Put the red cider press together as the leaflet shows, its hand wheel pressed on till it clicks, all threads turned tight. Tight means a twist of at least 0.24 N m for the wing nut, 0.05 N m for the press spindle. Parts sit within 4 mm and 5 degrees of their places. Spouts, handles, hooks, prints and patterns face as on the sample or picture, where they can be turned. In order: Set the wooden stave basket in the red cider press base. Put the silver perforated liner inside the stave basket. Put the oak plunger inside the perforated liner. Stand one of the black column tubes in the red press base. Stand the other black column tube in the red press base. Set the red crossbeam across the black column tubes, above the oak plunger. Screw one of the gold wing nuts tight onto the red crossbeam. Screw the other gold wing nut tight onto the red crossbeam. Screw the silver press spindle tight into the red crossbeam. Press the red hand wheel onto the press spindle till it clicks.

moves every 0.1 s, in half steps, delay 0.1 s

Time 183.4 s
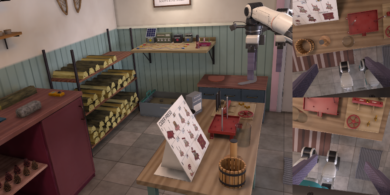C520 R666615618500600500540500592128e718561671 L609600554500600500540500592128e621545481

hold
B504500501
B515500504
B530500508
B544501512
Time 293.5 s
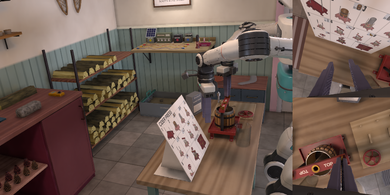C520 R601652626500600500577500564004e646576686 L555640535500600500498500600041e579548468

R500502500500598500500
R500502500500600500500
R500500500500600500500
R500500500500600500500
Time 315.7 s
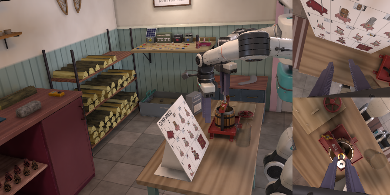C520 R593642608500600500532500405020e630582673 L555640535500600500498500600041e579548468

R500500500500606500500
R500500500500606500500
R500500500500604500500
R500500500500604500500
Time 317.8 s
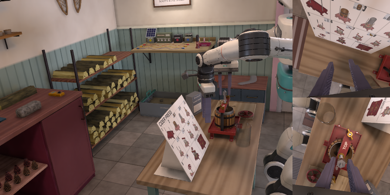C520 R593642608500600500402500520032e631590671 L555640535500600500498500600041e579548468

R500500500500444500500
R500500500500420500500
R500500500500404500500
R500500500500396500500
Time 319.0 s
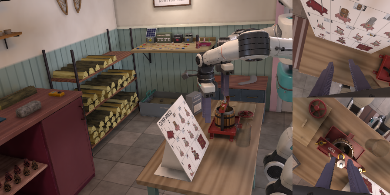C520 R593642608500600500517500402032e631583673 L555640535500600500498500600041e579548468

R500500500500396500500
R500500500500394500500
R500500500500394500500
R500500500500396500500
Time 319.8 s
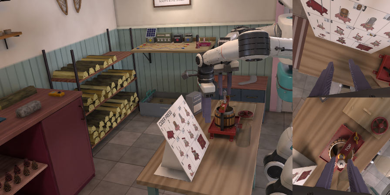C520 R593642608500600500598500518032e630579674 L555640535500600500498500600041e579548468

R500502500498396500500
R500500500498394500500
R500500500500394500500
R500500498500396500500
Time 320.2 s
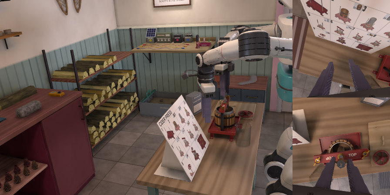C520 R593642608500600500557500582032e630577674 L555640535500600500498500600041e579548468

R500500500500398500500
R500500500500410500500
R500500500500428500500
R500500500500458500500
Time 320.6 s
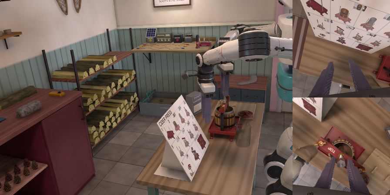C520 R593642608500600500487500599032e630576674 L555640535500600500498500600041e579548468

hold
hold
R500500500500502500484
hold
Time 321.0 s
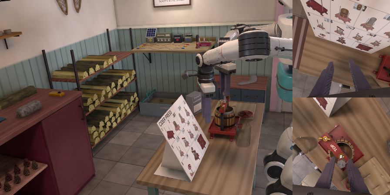C520 R593642608500600500469500595032e630575674 L555640535500600500498500600041e579548468

R500500500500500500500
hold
hold
hold
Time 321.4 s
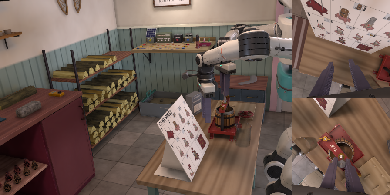C520 R593642608500600500469500595020e630575674 L555640535500600500498500600041e579548468

R500500500500504500500
R500500500500528500500
R500500500500556500500
R500500500500582500500e500498500
R500500500500598500500
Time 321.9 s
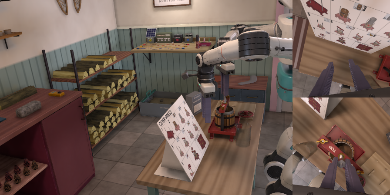C520 R593642608500600500490500599020e630576674 L555640535500600500498500600041e579548468

R500500500500604500500
R500500500500604500500
R500500500502604500500
R500500500502606500500
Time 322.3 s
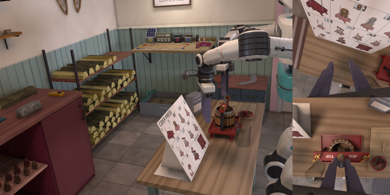C520 R593642608500600500560500580020e630577674 L555640535500600500498500600041e579548468

R500500500500606500500
R500500500500604500500
R500500500500604500500
R500500500500606500500
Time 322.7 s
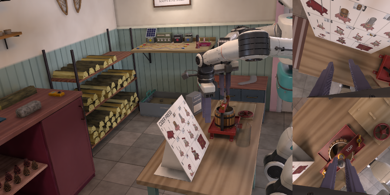C520 R593642608500600500597500523020e630579674 L555640535500600500498500600041e579548468

R500500500500606500500
R500500500500604500500
R500500500500604500500
R500500500500606500500e498502498
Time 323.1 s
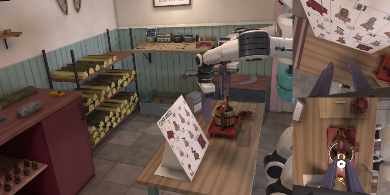C520 R593642608500600500579500439020e631581673 L555640535500600500498500600041e579548468

R500500500500606500500
R500500500500604500500
R500500500500604498500
R500500500500606498500
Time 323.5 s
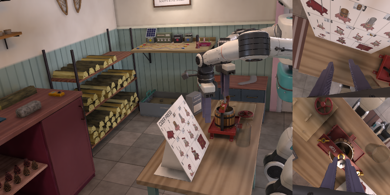C520 R593643608500600500513500401020e631583673 L555640535500600500498500600041e579548468

R500500500500606500500
R500500500500604500500
R500500500500604500500
R500500500500606500500
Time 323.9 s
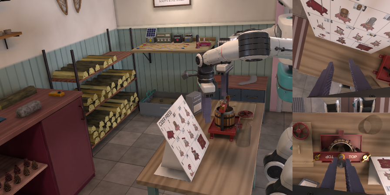C520 R593643608500600500439500421020e631586673 L555640535500600500498500600041e579548468

R500500500500606500500
R500500500500602498500
R500500500500590498500
R500500500500572500500
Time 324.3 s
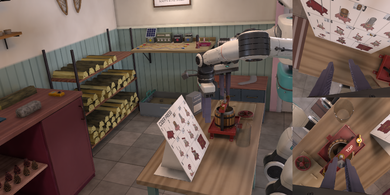C520 R593643608500600500403500478020e631589672 L555640535500600500498500600041e579548468

R500500500500540500500
R500500500500514498500
hold
hold
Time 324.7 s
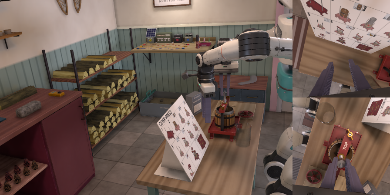C520 R593643608500600500402500520020e632590671 L555640535500600500498500600041e579548468

R500500500500500500512
hold
hold
hold
R500500500500494500500
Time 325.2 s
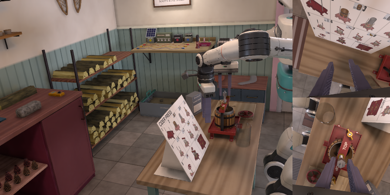C520 R593643608500600500402500521032e632590671 L555640535500600500498500600041e579548468

R500500500500470500500
R500500500500444500500
R500500500500420500500
R500500500500402500500
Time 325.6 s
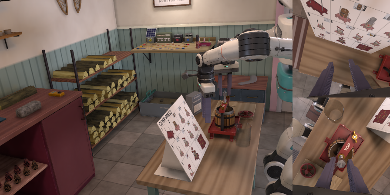C520 R593643608500600500400500492032e631590671 L555640535500600500498500600041e579548468

R500500500500396500500
R500500500500396500500
R500498500500396500500
R500500500500394500500
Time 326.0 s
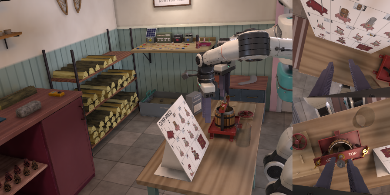C520 R593643608500600500427500431032e631587672 L555640535500600500498500600041e579548468

R500500500498394500500
R500500500498396500500
R500500500500396500500
R500500500500394500500
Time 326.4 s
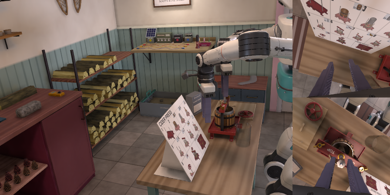C520 R593643608500600500507500400032e631584673 L555640535500600500498500600041e579548468

R500500500500394500500
R500500502500396500500
R500500500498396500500
R500500500498394500500
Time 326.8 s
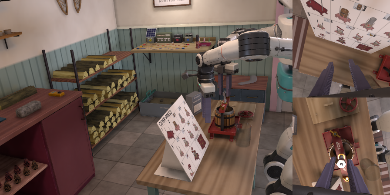C520 R593643608500600500569500428032e630582673 L555640535500600500498500600041e579548468

R500500500500394500500
R500500500500396500500
R500500498500396500500
R500500500500394500500e498482502
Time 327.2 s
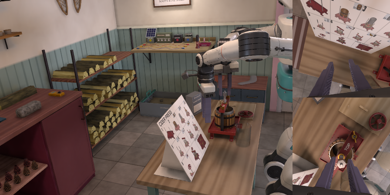C520 R593643608500600500600500498032e630580673 L555640535500600500498500600041e579548468

R500498500500394500500
R500498500500396500500
R500500500500396500500
R500500500500394498500
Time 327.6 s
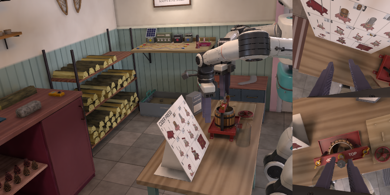C520 R593643608500600500572500569032e630577674 L555640535500600500498500600041e579548468

R500500500500394498500
R500500500500398500500
R500500500500410500500
R500500500500428500500
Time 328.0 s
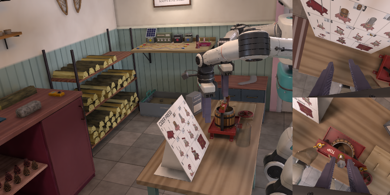C520 R593643608500600500494500600032e630575674 L555640535500600500498500600041e579548468

R500500500500460500500
R500500500500486500500
hold
R500500500500500500484
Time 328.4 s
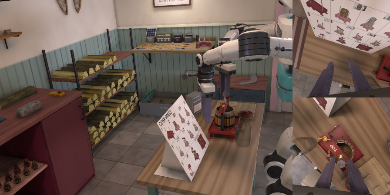C520 R593643608500600500468500595032e629575674 L555640535500600500498500600041e579548468

hold
hold
hold
hold
hold
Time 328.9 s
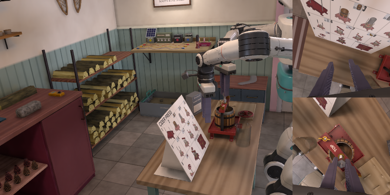C520 R593643608500600500468500595020e629575674 L555640535500600500498500600041e579548468

R500500500500506500500
R500500500500530500500
R500500500500556500500
R500502500500580500500
